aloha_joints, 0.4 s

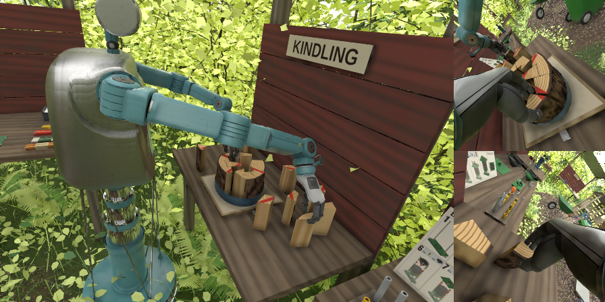R joints 82 27 -106 32 67 -82 114, 581 -469 936, 1 0 -100, -18 -98 0, 33, tips 15 21 125, 21 70 126, 4 69 126. L joints 77 19 -90 81 89 -48 -29, 481 -25 956, 4 1 -100, -10 100 1, 40, tips 15 -18 124, 22 -73 125, 3 -72 126. Torso joints 386. Base. Camera 28 -933 1487, 39 80 -46, 91 -40 8
[1.339, 0.326, -1.563, 1.406, 1.552, -0.837, -0.504, 0.41, 0.015, -0.018, 0.124, 0.022, -0.073, 0.125, 0.003, -0.072, 0.126, 1.439, 0.475, -1.854, 0.557, 1.172, -1.430, 1.982, 0.35, 0.015, 0.021, 0.125, 0.021, 0.070, 0.126, 0.004, 0.069, 0.126, 0.386, 0.000, 0.000, 0.000]

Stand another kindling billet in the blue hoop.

[1.386, 0.336, -1.569, 1.432, 1.582, -0.855, -0.482, 0.50, 0.015, -0.016, 0.124, 0.022, -0.078, 0.125, 0.003, -0.079, 0.126, 1.435, 0.472, -1.854, 0.551, 1.172, -1.427, 1.981, 0.15, 0.016, 0.033, 0.122, 0.021, 0.060, 0.124, 0.005, 0.063, 0.124, 0.386, 0.000, 0.000, 0.000]
